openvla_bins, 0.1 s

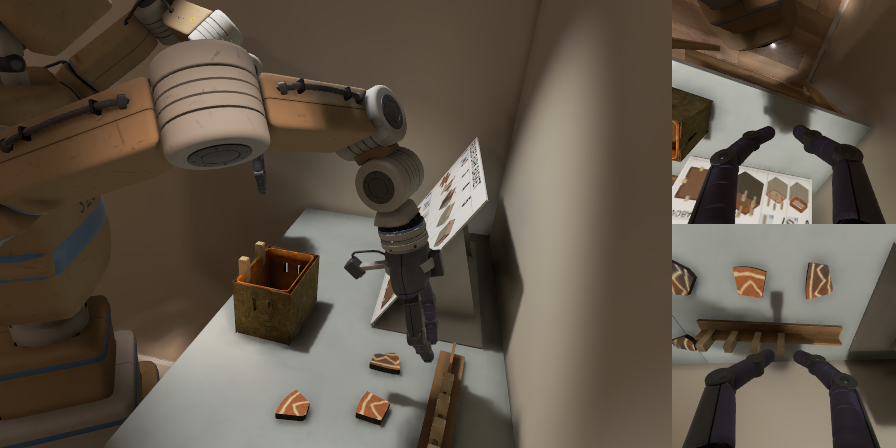R 126 161 616, 26 92 30, 34 -37 86, 21, tips 0 -19 146, 0 19 147. L -157 -84 966, 8 88 46, -14 -45 88, 20, tips 0 19 146, 0 -18 146. Base. Camera 495, 6 -91 -41

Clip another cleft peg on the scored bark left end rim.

135 131 125 128 128 128 43 128 128 128 128 128 128 128 128 128 128 128 128 41 128 128 128 128 128 128 128 128 128
